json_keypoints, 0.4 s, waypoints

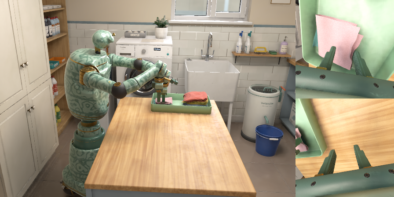R 544 -249 154, 0 15 -99, 0 -99 -15, 44. L 572 -21 68, 0 32 -95, -1 -95 -32, 44. Base. Camera 584 -1883 778, -6 93 -36, 100 7 1
{"right": {"points": [543.4, -266.0, 272.7, 543.6, -216.9, 158.6, 543.8, -280.3, 149.3]}, "left": {"points": [572.2, -59.5, 181.3, 571.6, -51.2, 57.4, 572.4, 9.1, 77.8]}, "base": [0.0, 0.0, 0.000]}

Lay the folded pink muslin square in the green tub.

{"right": {"points": [543.3, -266.1, 272.8, 543.5, -216.9, 158.7, 543.7, -280.4, 149.4]}, "left": {"points": [566.6, -53.2, 220.7, 566.1, -58.7, 96.7, 566.8, 3.5, 110.3]}, "base": [0.0, 0.1, 0.000]}
